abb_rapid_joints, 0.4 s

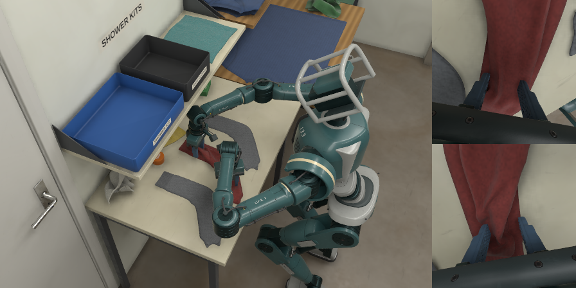R joints 87 -11 -87 45 -94 91 -124, 530 92 800, -1 1 -100, 0 100 1, 46. L joints 86 56 -88 129 -92 90 -164, 345 197 799, -1 0 -100, -83 -55 1, 46. Torso joints 245. Base. Camera -55 1169 2255, 28 -59 -76, -91 -41 -1
T_ROB_R: MoveAbsJ [87.1,-11.3,-86.6,45.1,-94.0,90.7,-123.7], vmax, fine, tool0;
T_ROB_R: g_MoveTo 46.2;
T_ROB_L: MoveAbsJ [86.0,56.4,-88.4,128.8,-92.1,90.4,-164.0], vmax, fine, tool0;
T_ROB_L: g_MoveTo 46.3;
Set_torso [244.8];
Set_base [0.0,0.0,0.0];

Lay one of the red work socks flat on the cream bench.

T_ROB_R: MoveAbsJ [87.6,-10.7,-86.5,46.6,-94.0,90.8,-122.7], vmax, fine, tool0;
T_ROB_R: g_MoveTo 54.2;
T_ROB_L: g_MoveTo 54.3;
Set_base [-0.1,0.0,0.0];
